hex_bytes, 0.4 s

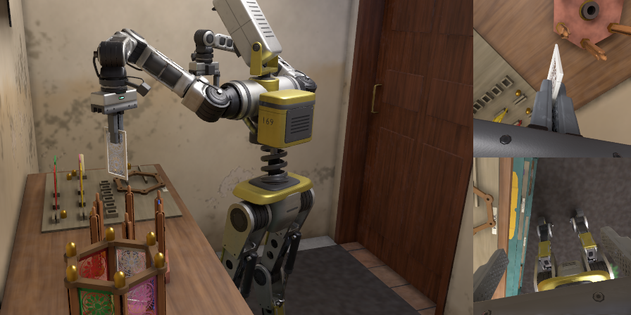R -117 302 1768, 0 100 0, 72 0 69, 110. L -296 314 1134, 0 100 0, -53 0 -85, 3. Base. Camera 633, 1 30 95, 100 -3 0

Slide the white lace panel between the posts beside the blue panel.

800800800800800800000C0783077A7F67F859DF74800800800
